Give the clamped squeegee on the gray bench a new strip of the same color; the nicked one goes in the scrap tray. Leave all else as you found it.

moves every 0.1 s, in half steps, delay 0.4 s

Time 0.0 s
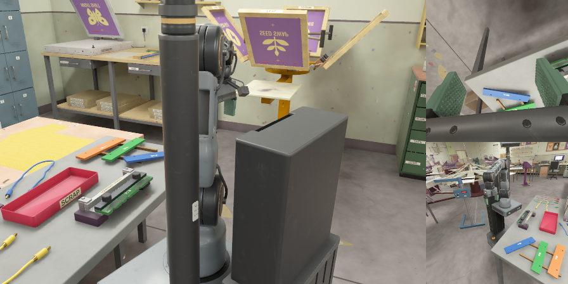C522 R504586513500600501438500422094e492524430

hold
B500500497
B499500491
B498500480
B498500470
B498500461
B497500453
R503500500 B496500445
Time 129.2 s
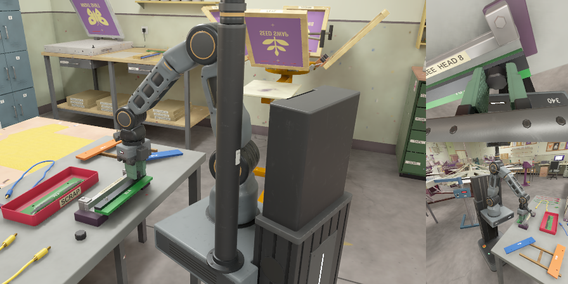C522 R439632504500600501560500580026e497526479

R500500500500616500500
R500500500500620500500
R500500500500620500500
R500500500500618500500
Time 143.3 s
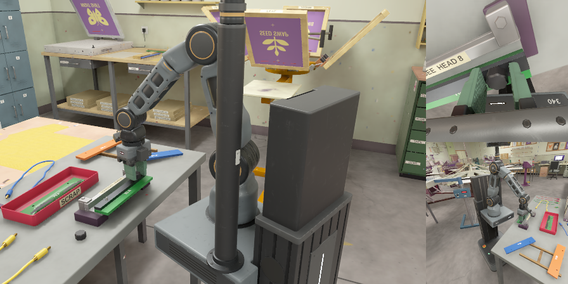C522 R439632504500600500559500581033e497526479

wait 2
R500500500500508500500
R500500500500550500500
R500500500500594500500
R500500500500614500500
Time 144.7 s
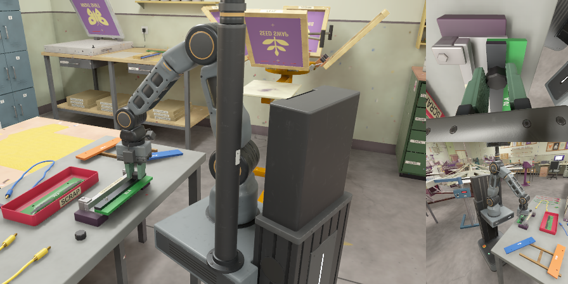C522 R438632504500600500595500469026e497526479

R502500499502616499500
R502500499502618499500
R502500499502618499500
R502500499502618496500
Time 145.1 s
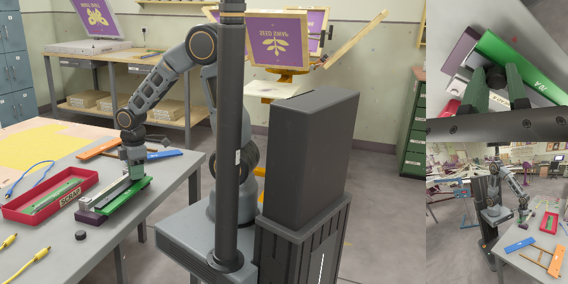C522 R438632504500600499536499407026e497526479

R502500499502618496500
R502500499502618499500
R502500499502616499500
R502500499500590497500
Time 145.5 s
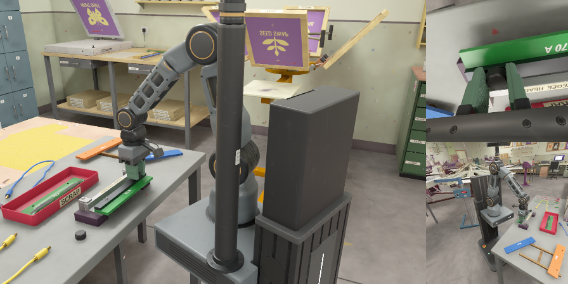C522 R438632504499600499451499413026e497526479

R502500499499560498500
R500500500500472500500
hold
hold
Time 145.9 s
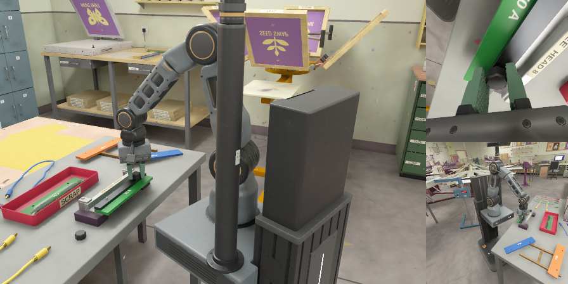C522 R438632504499600500402499479026e497526479

hold
hold
R500500500500498500514
hold
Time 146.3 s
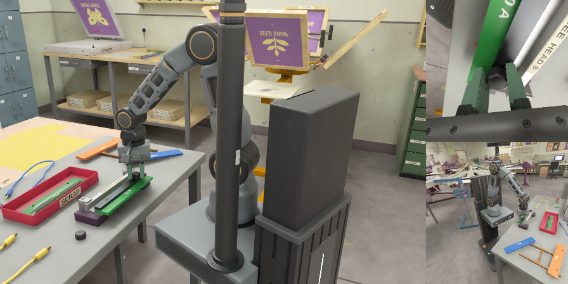C522 R438632504500600500402500483026e497526479

hold
hold
hold
hold
R500490500
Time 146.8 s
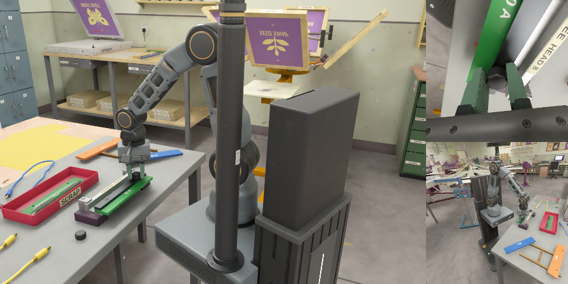C522 R438632504500600500402500482031e497526479

R500472500
R495454484500482500500
R485446458500452500500
R470454429500426500500
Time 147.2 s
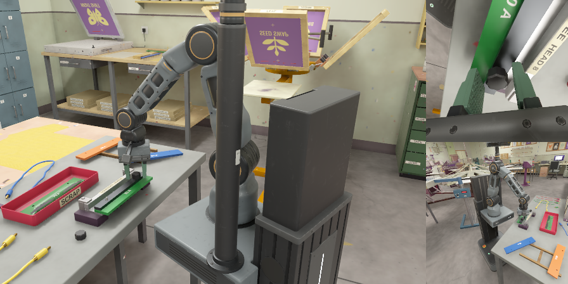C522 R438632504500600500402500481040e497526479

R460476404500412500500
R456494389500406500500
R454502383500402500500
R453502385499402498500
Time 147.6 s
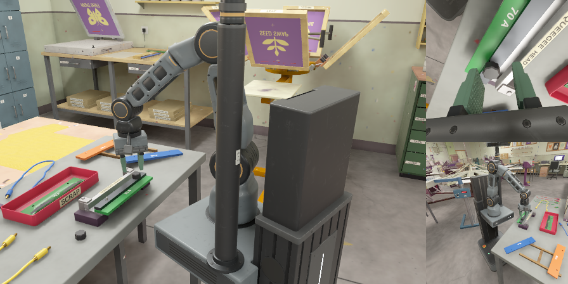C522 R436622498499600500409499458040e502525476

R454502386499402498500
R454506383499402498500
R455510385500402500500
R460532404498406501500
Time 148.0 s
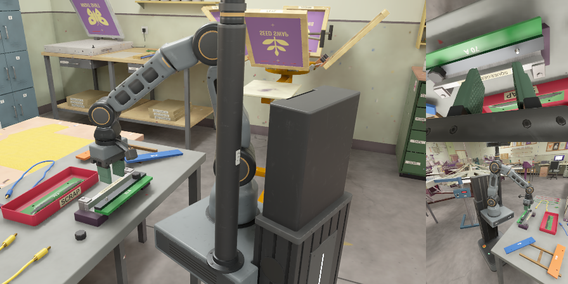C522 R426621474499600501458500409040e499525472

R472562435497414500500
R486574466499430498500
R494562487500454500500
R499536498498476501500
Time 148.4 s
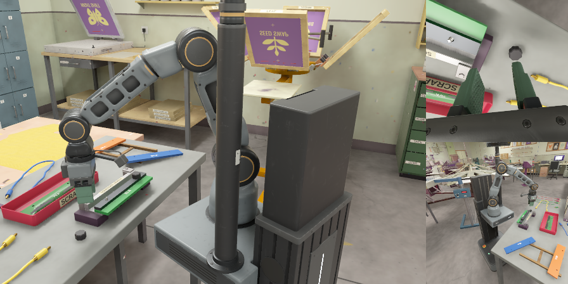C522 R416622450499600501530501405040e489528466

R500516500498490501500
hold
hold
hold
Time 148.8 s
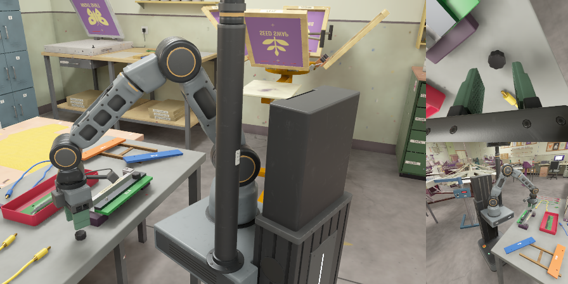C522 R414635443500600501568501427040e478533461

R500518503
R500536503
R500542500
R500534500
R500520500
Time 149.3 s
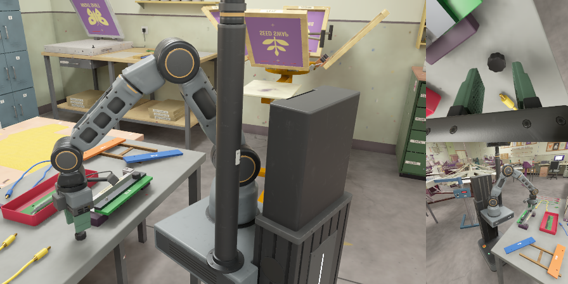C522 R414636443499600500570501429040e477534461

hold
hold
hold
R500500500499500498493
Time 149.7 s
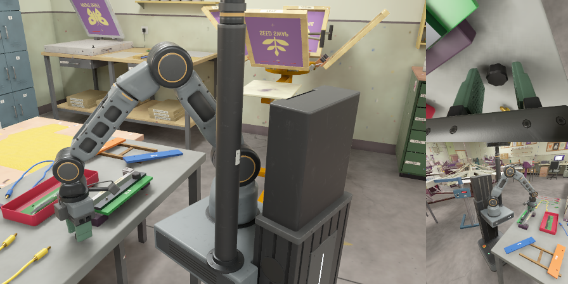C522 R414644443499600500570501428040e473536460

hold
R500500500500500500500
hold
R500498500500500500493
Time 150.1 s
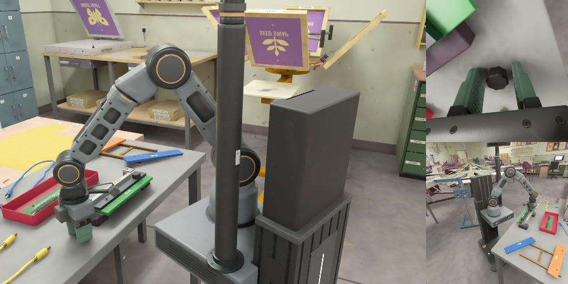C522 R414645443500600500570500428040e473537460

R500498500500500500493
R500500500500500500493
R500500500500500500493
hold
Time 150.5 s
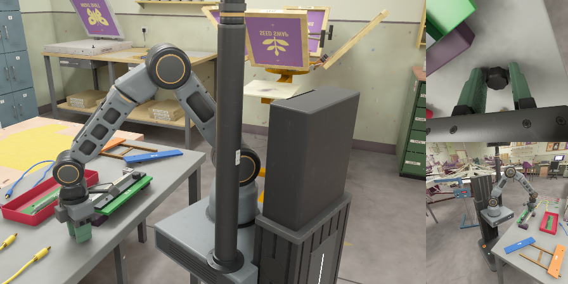C522 R414645443500600500570500429029e472537460

R500500500500500500493
R501500502500500500504
hold
hold
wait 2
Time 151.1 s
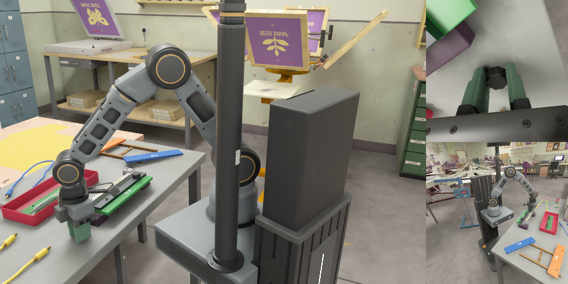C522 R414645443500600500570500429025e473537460

hold
R500482500500488500500
R500464500500470500500
R500444500500440500500
R500432503500414500500
R504428512500402500500
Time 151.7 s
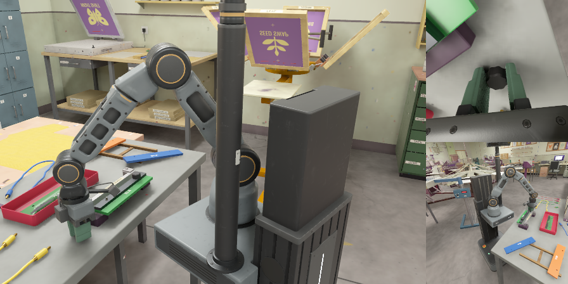C522 R414645443500600500571500429025e473537460

R511434524499400498500
R517454545499400498500
R524476560500398500500
R529490569500398500500
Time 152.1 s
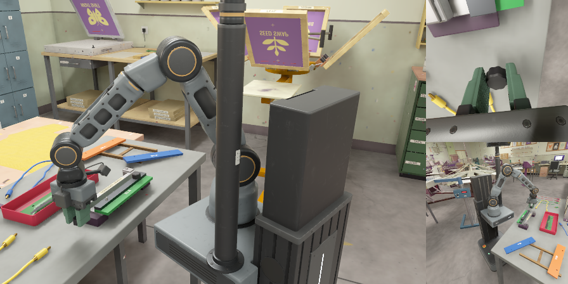C522 R414632444500600500596500473025e479533462

R528498572502398499500
R527508570502398499500
R524516563500404500500
R517524540500426500500
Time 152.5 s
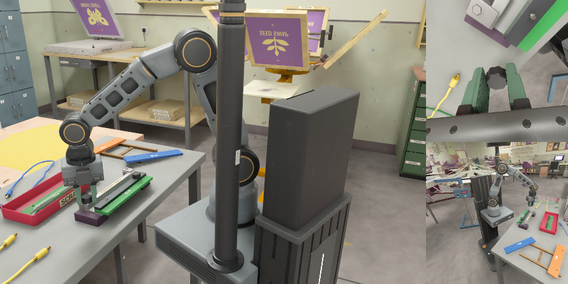C522 R418623454500600499589501546025e488528466

R509528521500452500500
R503518508500476500500
R501506502500492500500
hold
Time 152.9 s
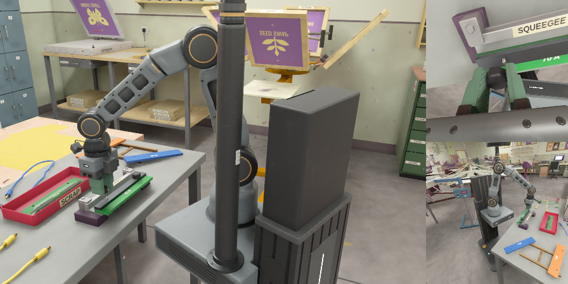C522 R424625468500600500536500593025e493527470

hold
R500504500
R502508499
R502508499
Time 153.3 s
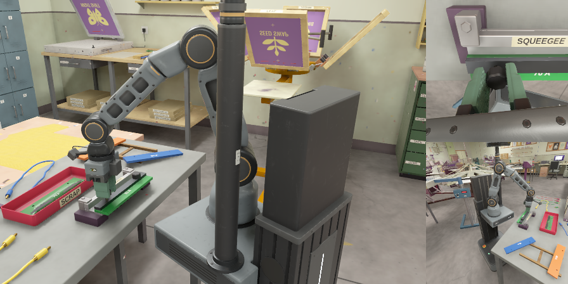C522 R425629470500600500521500598025e492527471

R500508500
R500510500
R500510500
hold
hold
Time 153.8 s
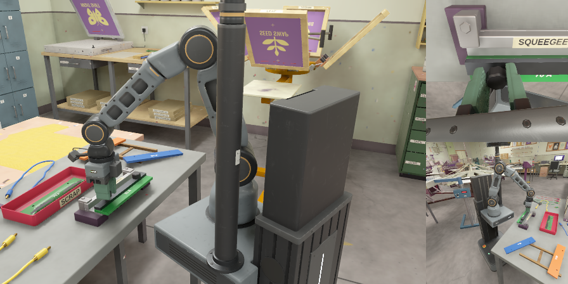C522 R425630470500600500521500598025e491527471

R500502500500550500500
R500502500502600499500
R500502500502618499500
R500502500500618500500
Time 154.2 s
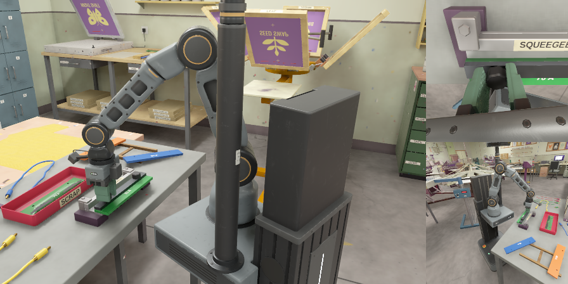C522 R425631470500600500521500598025e490528471

R500502500502618499500
R500502500502620499500
R500502500502620499500
R500502500502620499500
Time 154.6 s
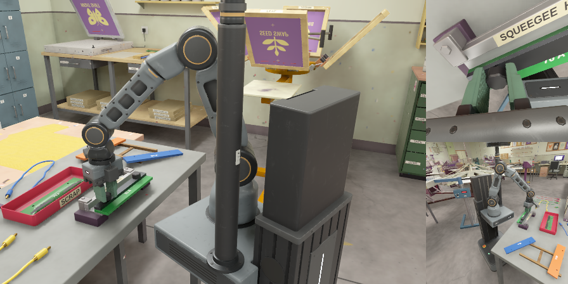C522 R425631470500600500572500570025e490528471

R500502500502620499500
R501502502502620499500
R501502502502618499500
R501502502502618499500
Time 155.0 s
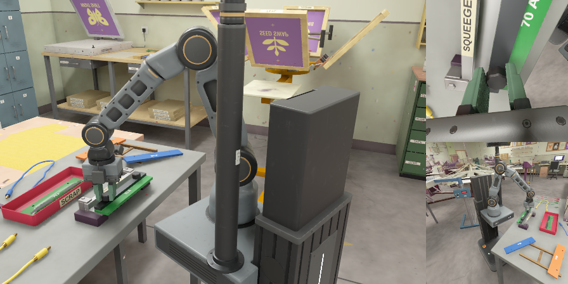C522 R424631470500600500599500488025e490528471

R501502502502620499500
R501502502502620499500
R501502502502620499500
R501502502502620499500
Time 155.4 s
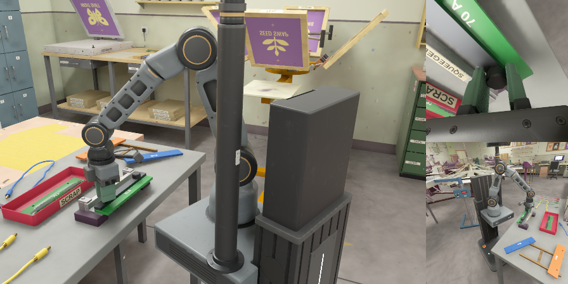C522 R424632470500600500553500415025e490528471

R501502502502620499500
R501502502502618499500
R501500502502620499500
R501500502502618499500
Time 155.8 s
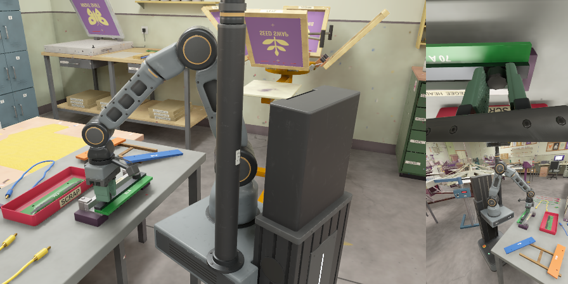C522 R424632470500600499467499406025e490528471

R503500500502620499500
R503500500500618497500
R503500500500618497500
R503500500500620497500
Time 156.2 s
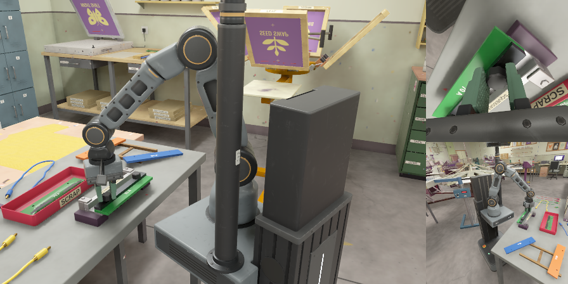C522 R424632470499600499405499468025e490528471

R503500500500620497500
R502500499502610499500
R502500499500570500500
hold
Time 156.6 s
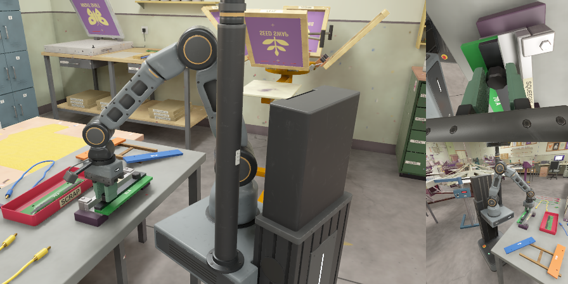C522 R424632470499600500415499553025e490528471

R501500502500504500500
hold
R501500502499500498510
R501500502499498498508
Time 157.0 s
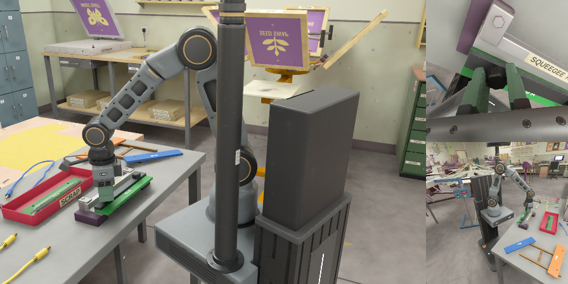C522 R425632470500600500474500597025e490528471

hold
R500500500500500500500
R500500500
hold
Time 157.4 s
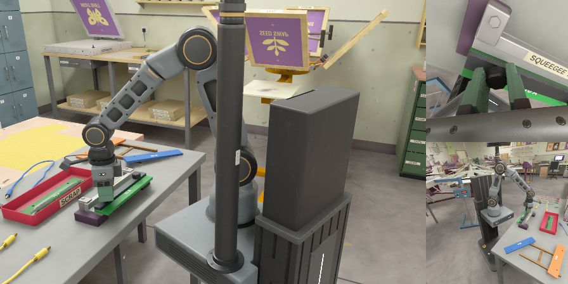C522 R425632470500600500476500597025e490528471

R500500500500490500500
R500500500500450500500
R500500500500406500500
R500500500499386498500
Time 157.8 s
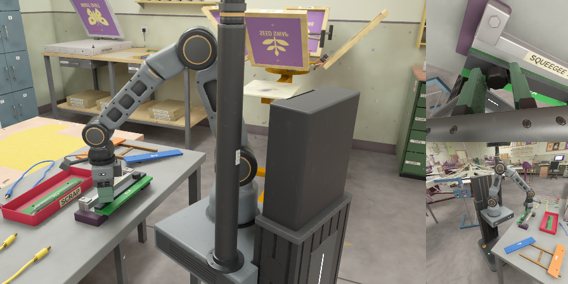C522 R425632470500600500476500597033e490528471

R500500500499380498500
R500500500500380500500
R500498500498380501500
R500498500499380498500
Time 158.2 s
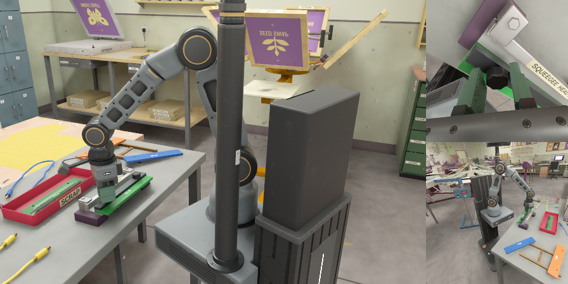C522 R425632470500600500443500582033e490528471

R500500500499380498500
R500500500500382500500
R500500500500380500500
R500500500499380498500
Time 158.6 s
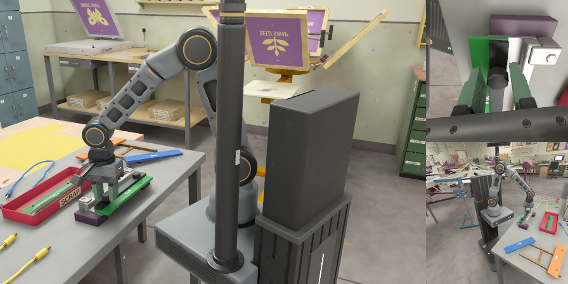C522 R425632470500600500400500507033e490528471

R500500500499380498500
R500500500498382501500
R500500500498382501500
R500500500499380498500
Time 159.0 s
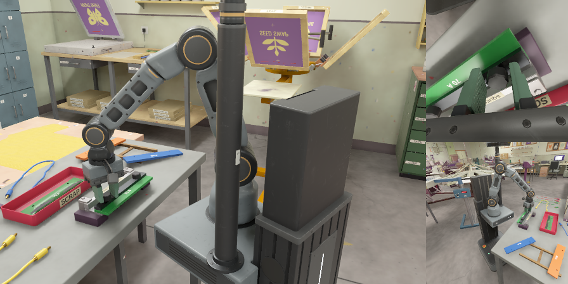C522 R425632470500600500432500426033e490528471

R500500500500380500500
R500498500500380500500
R501498502500382500500
R500500500500382500500
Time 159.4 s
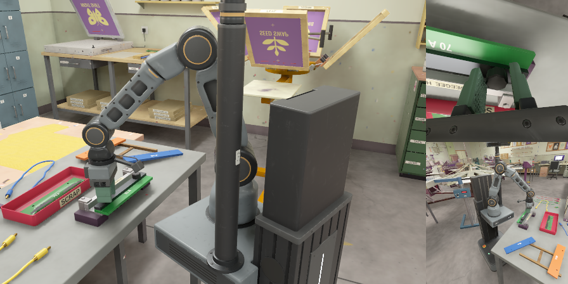C522 R425632470500600500515500401033e490528471

R500500500500382500500
R500500500499380498500
R500500500499380498500
R500500500500380500500
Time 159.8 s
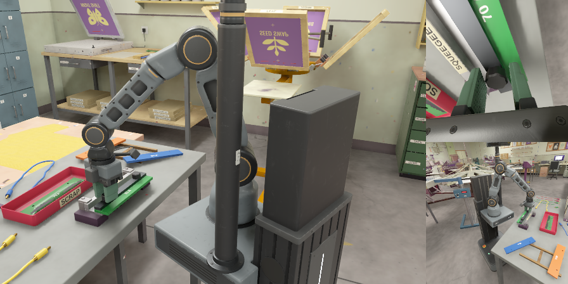C522 R425631470500600500587500451033e490528471

R500500500500382500500
R500500500500380500500
R500500500497388500500
R501498502497430500500
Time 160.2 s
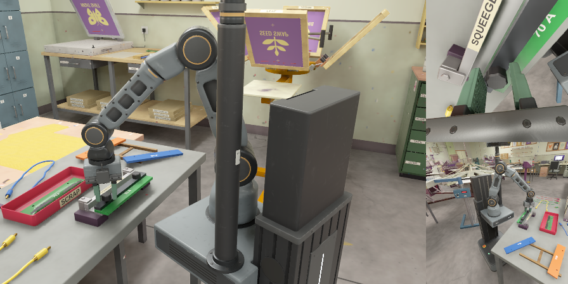C522 R425632470501600500593500537033e490528471

R501498502500476500500
R500500500
hold
R500500500500500500493
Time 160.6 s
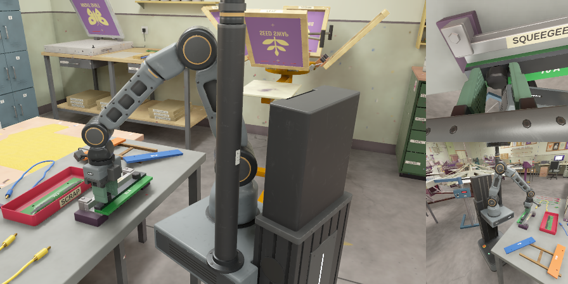C522 R425632469500600500531500595033e490528471

hold
R500500500
hold
R500500500500500500493
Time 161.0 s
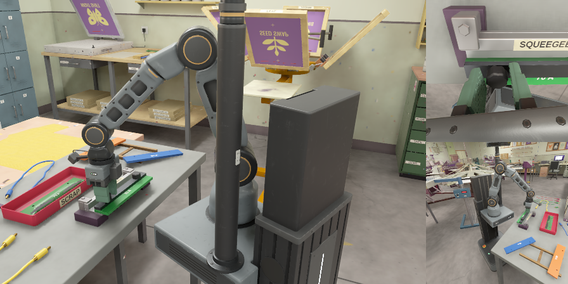C522 R425631470500600500521500598033e490528471

hold
R500500500500508500493
R500500500500550500500
R500500500500594500500
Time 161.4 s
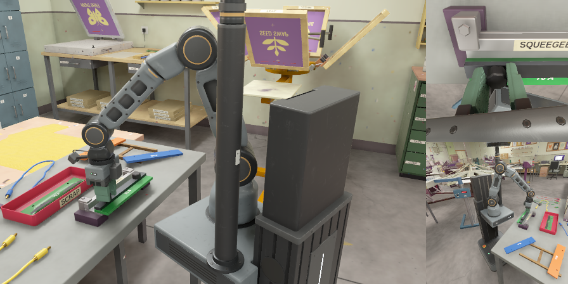C522 R425631470500600500521500598026e490528471

R500500500500614500500
R500500500501620502500
R500500500501620502500
R500500500502620499500
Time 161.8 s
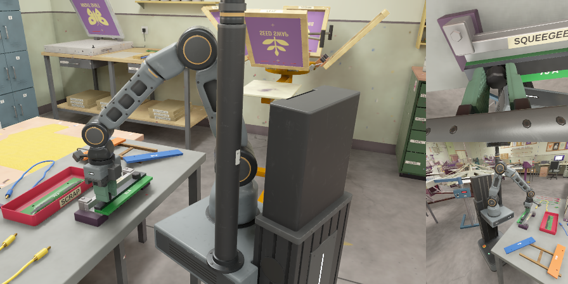C522 R425631470500600500545500589025e490528471

R500500500502618499500
R501500502502620499500
R501500502502620499500
R501500502502620499500
